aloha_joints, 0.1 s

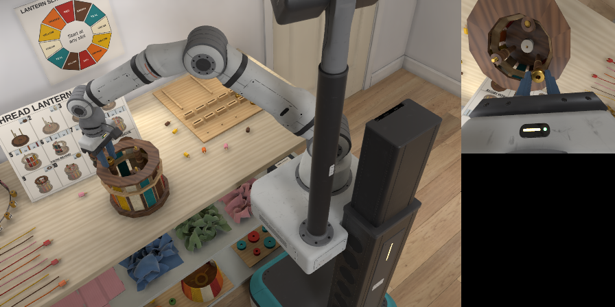R joints -52 42 76 0 62 -159, 457 502 184, 0 0 -100, -50 86 0, 27. Torso joints 505. Base. Camera -519 619 1092, 61 -33 -72, -56 -83 -9
[-0.902, 0.735, 1.321, -0.001, 1.089, -2.767, 0.24, 0.505, 0.000, 0.000, 0.000]

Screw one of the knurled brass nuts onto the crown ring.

[-0.899, 0.738, 1.328, 0.007, 1.075, -2.916, 0.00, 0.505, 0.000, 0.000, 0.000]
